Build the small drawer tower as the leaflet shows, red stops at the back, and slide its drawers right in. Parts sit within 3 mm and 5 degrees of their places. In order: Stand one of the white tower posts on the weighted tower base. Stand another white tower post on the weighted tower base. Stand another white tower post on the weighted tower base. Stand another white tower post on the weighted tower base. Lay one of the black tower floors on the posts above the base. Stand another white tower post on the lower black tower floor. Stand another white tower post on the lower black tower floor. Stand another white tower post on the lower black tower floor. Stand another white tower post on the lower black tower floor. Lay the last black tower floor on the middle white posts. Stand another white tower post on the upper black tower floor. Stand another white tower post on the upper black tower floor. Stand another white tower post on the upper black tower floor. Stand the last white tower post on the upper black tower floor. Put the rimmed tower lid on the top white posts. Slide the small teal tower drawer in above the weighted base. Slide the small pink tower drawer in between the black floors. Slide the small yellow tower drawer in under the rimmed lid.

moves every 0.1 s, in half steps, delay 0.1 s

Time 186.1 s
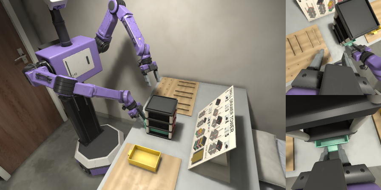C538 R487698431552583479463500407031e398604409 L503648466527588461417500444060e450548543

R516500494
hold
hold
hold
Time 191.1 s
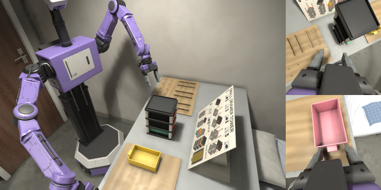C538 R439699311553583479464500407072e357621380 L503648466527588461417500444060e450549543

R500500500500500500460
R500500500500500500460
R501500499500500500466
hold
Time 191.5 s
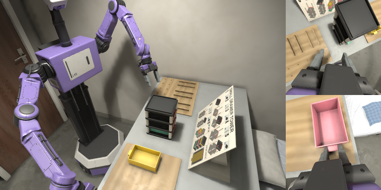C538 R439699311553583480464500407031e358622380 L503648466527588461417500444060e450549543

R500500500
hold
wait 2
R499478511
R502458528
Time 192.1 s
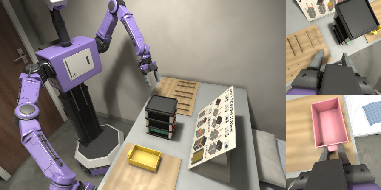C538 R439699311553583480464500407031e358622380 L503648466527588461417500444060e450549543

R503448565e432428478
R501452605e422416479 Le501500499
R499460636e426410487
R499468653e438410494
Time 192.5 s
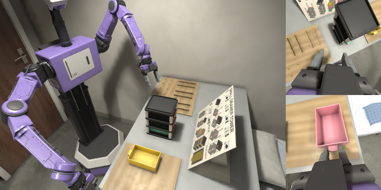C538 R439693320552583479464499407033e351614378 L503648466527588461417500444060e450549543

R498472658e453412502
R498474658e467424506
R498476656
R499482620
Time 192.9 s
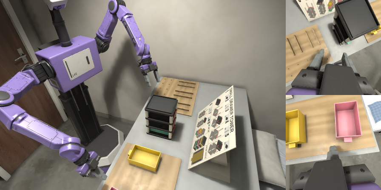C538 R439688343553582479464499407000e342600377 L503648466527588461417500444060e451549543

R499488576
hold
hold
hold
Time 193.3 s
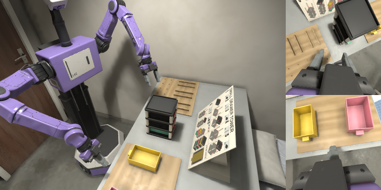C538 R438686355553582479464500407000e340594378 L503648466527588461417500444060e450549543

hold
hold
R497504479500502500540
R494510454500504500540
R491518422500508500540
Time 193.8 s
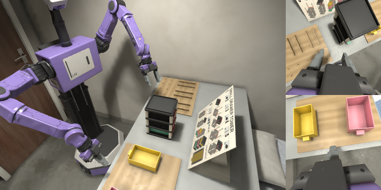C538 R438686355553582479464500407009e340594378 L503648466527588460417500444060e450549543

R488522397500512500533
R487526382500514500500
R486526378500514500500
R485522389500512500500
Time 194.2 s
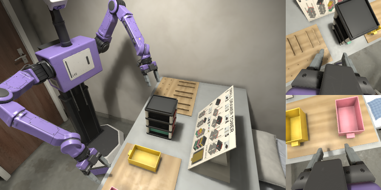C538 R437689342551583477459500409072e343597377 L503648466527588461417500444060e450549543

R487518409
R491512440499506499500
R494506467
hold
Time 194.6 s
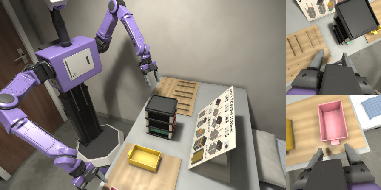C538 R435693326550583475455500411072e345605377 L503648466527588461417500444060e450549543

hold
hold
hold
R509514495
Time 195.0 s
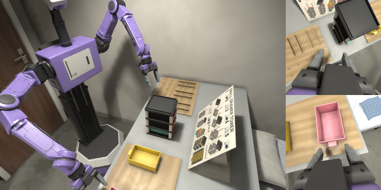C538 R435693325550582474454500411072e345605377 L503648466527588461417500444060e450549543

R517528489
R525540486
R525542486
R519532491
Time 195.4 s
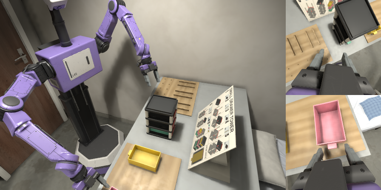C538 R438696324550582474454500411072e348607377 L503648466527588461417500444060e450549543

R510518493500500500500
hold
R500502500500500500460
R500500500500500500460
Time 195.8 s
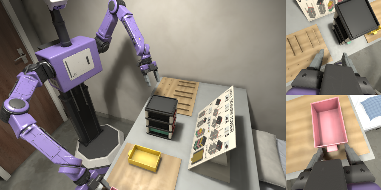C538 R439700323550582474454500411072e352611378 L503648466527588461417500444060e450549543

R501500499500500500460
R501500499499500501464
hold
hold
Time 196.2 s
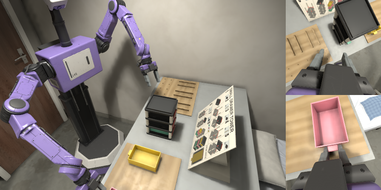C538 R440700323550583474454500411032e352611378 L503648466527588461417500444060e450549543

hold
hold
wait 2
R499478511500498500500e486484497
R499458528e475464496
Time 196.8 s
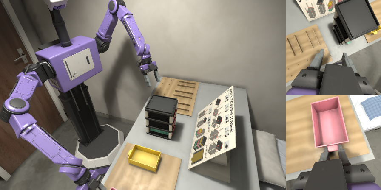C538 R440700323550583474454499411031e352611378 L503648466527588461417500444060e450549543

R500444565e469436496
R499446603500498500500
R499454633501496499500
R497460649e480414510
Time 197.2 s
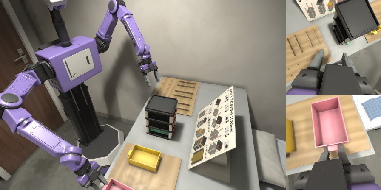C538 R440693332550583474455499411031e349604377 L503648466527588461417500444060e450549543

R497466654503496500500e477432510
R497468657e476450509
R497472657500496500500e474472504
R497474657
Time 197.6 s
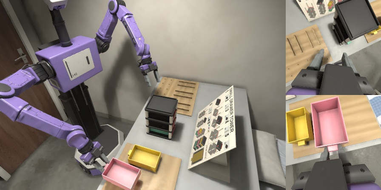C538 R439687354550583475456500410031e345592379 L503648466527588461417500444060e450549543

R500480657499496499500
R501484659500496497500
R500488657501494499500
R500490657
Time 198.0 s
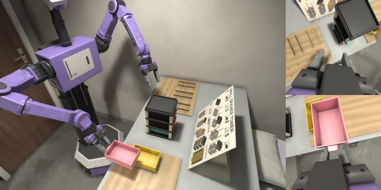C538 R438685378551583476458499409031e343590379 L503648466527588461417500444060e450549543

R500490657
R503492657500496500500
R510492656
R518492654500496500500
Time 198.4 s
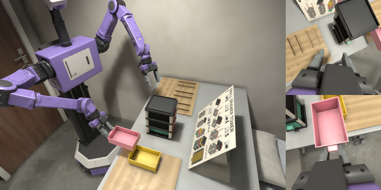C538 R438683401551583477460499408031e349589380 L503648466527588461417500444060e450549543

R531492653501496499500
R543492651501496499500e621500547
R553492647501496499500e626506558
R560492640501496499500
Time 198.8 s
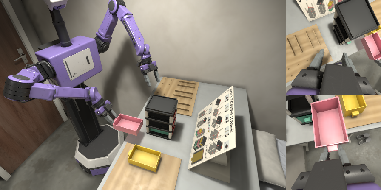C538 R443682424552583478461499408031e365588385 L503648466527588461417500444060e450549543

R558492623
R549494601500496500500
R534496567
R518498538
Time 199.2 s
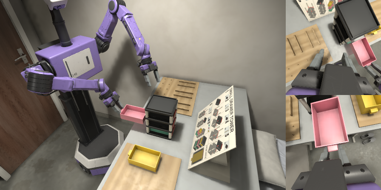C538 R451681442552583479463499407031e382588395 L503648466527588461417500444060e450548543

hold
R501498504
hold
hold
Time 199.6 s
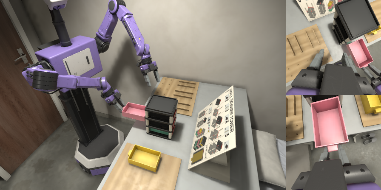C538 R452681445552583479463500407031e386588398 L503648466527588461417500444060e450549543

R514500495500500497500
R529500487
R546500480
R561500475e508514503
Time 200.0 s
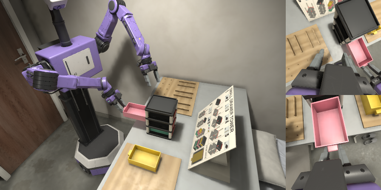C538 R455681444552583479463500407031e386589398 L503648466527588460417500444060e451549543

R577500468e513520505
R591500463e518522511
R601498459e522522515
R605498458e526524520
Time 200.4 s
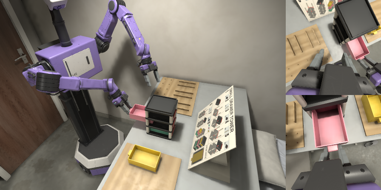C538 R466682440552583479463500407031e388591399 L503648466527588461417500444060e450549543

R604498460e526528520
R597500461e527530521
R581500467e527530521
R565500473
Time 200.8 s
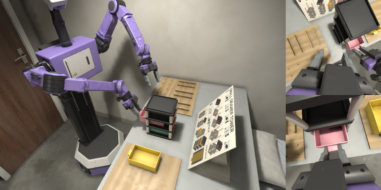C538 R481682434552583479463500407031e392595402 L503648466527588461417500444060e450549543

R552500480
R542500484
R527500489
R516500494
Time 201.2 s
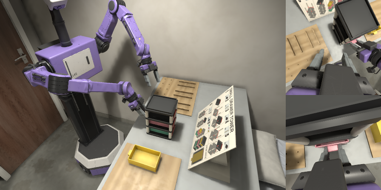C538 R489682430552583479463500407031e395598405 L503648466527588461417500444060e450549543

hold
hold
hold
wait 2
R501500499500500500517
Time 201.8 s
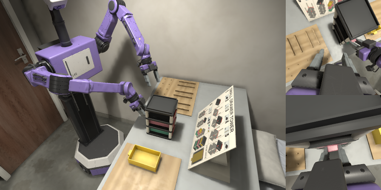C538 R491682430553582479463500407031e395599406 L503648466527588461417500444060e450549543

hold
hold
hold
R499496501
R487478506
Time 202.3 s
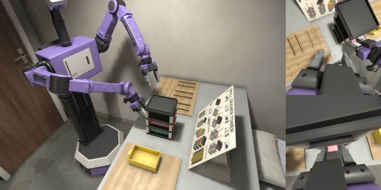C538 R491682430553582479463500407048e395599406 L503648466527588461417500444060e450549543

R471460507499500499524
R451458485e459460464
R437468455e443470446
R432496416
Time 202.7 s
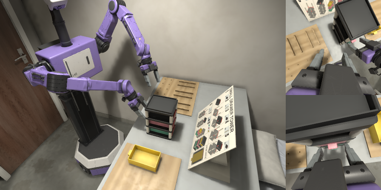C538 R488678430553582479463500407072e393595404 L503648466527588460417500444060e450549543

R433522391
R435540372501500501500e421514431
R437548368e419522435
R435550367e418528440
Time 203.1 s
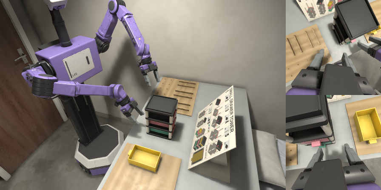C538 R478679416553582479463500407072e383594394 L503648466527588460417500444060e450549543

R434550365
R434550365
R437550368
R445544383
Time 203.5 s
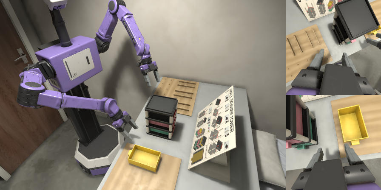C538 R469686396553582479463500407072e371598385 L503648466527588460417500444060e450549543

R455536403
R470524435
R483512464
hold
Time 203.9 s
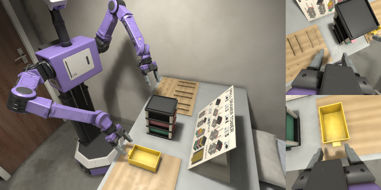C538 R461692380553582479463500407072e363600381 L503648466527588461417500444060e450549543

hold
hold
hold
R507514496e506516500
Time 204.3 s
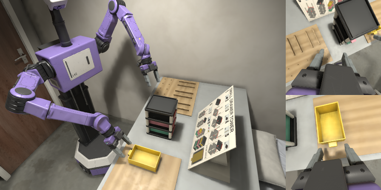C538 R461693378553582479463500407072e362601381 L503648466527588461417500444060e450549543

R517530492
R523542490
R526542490
R520530492
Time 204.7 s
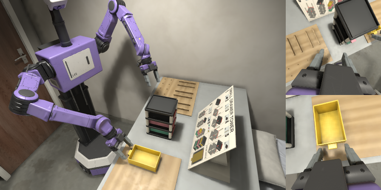C538 R463697377553583479463500407072e364603382 L503648466527588461417500444060e450549543

hold
hold
R500502500500498500460
R500502500500498500460
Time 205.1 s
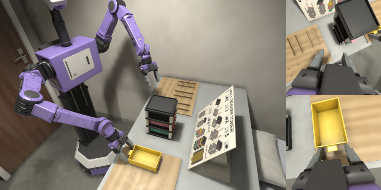C538 R465699376553582479463500407072e367606383 L503648466527588461417500444060e450549543

R500502500500500500460
R500502500500500500468
hold
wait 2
R492478510
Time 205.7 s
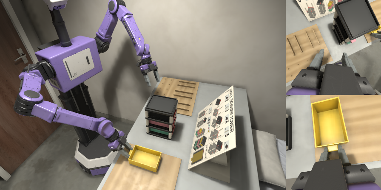C538 R465700376553582479464500407031e367606383 L503648466527588461417500444060e450549543

R483454523
R465436554
R445430585
R428434611e441464486
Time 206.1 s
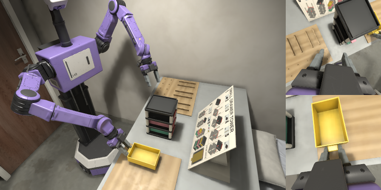C538 R463695379552583480464500407031e365602382 L503648466527588461417500444060e450549543

R422438622e443470487
R419440628
R423440630
R434440636
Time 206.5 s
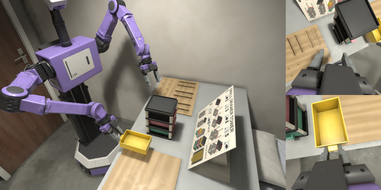C538 R452686396553583479464500407031e356597380 L503648466527588461417500444060e450549543

R450438641
R476438643
R503438646e582454539
R530440643e605456553
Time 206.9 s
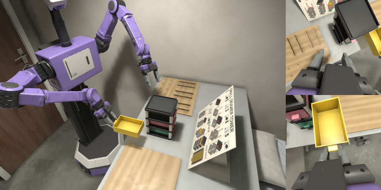C538 R443677416553582479463500407031e356592381 L503648466527588461417500444060e450549543

R549442640e613458565
R552448623e603462569
R548458600e583472562
R532472568e555484542
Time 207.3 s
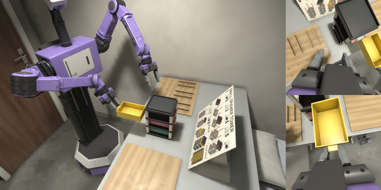C538 R448668436552583479463500407031e372585390 L503648466527588461417500444060e450549543

hold
hold
hold
hold
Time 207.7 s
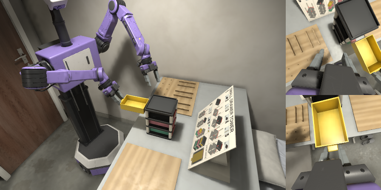C538 R452665445552583479464500407031e379583395 L503648466527588460417500444060e450549543

hold
R514498495
R529498490
R548498481
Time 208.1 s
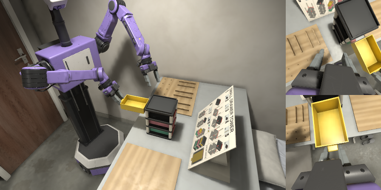C538 R453665445553583479464500407031e379583395 L503648466527588461417500444060e450549543

R559498476
R577498468e520522507
R589500465e525526510
R601500459e531532513
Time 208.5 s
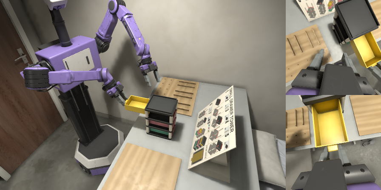C538 R460665442552583480464500407031e381584396 L503648466527588461417500444060e450549543

R605500455e535532517
R604500457e537534520
R600500458e537532523
R582500466e533528521
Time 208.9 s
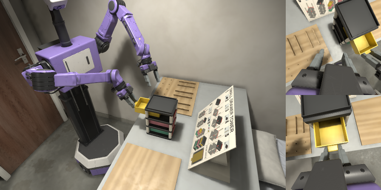C538 R476665436552583480464500407031e386589398 L503648466527588461417500444060e450549543

R566500472e527526518
R551502478
R540502482
R527500489
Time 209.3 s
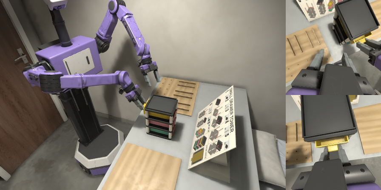C538 R487665431552583480464500407031e390593401 L503648466527588461417500444060e450549543

R516500494
hold
hold
hold
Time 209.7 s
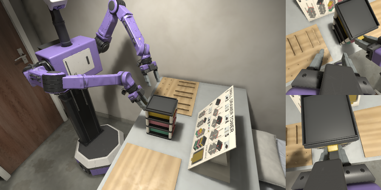C538 R491665430553583479464500407031e392594402 L503648466527588461417500444060e450549543

R501502499499502499517
hold
hold
R500500500500500500500
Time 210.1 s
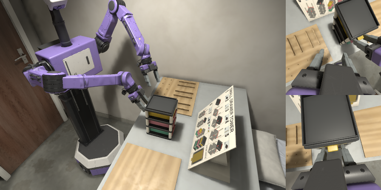C538 R491665430553582479463500407048e392594403 L503648466527588461417500444060e450549543

R499496501
R486476505
R471452513
R452426519e465450483
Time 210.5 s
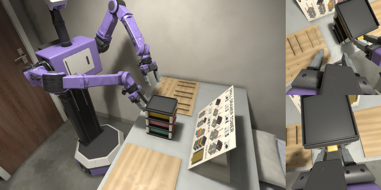C538 R491665430553582479463500407048e392594402 L503648466527588461417500444060e450549543

R442410526e458442481
R441408524
R445416523
R462442515
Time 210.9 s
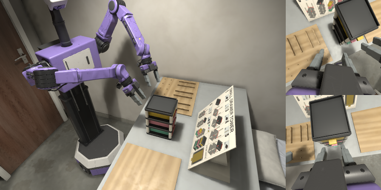C538 R483653433553582479463500407048e386586400 L503648466527588460417500444060e451549543

R478466509
hold
hold
hold
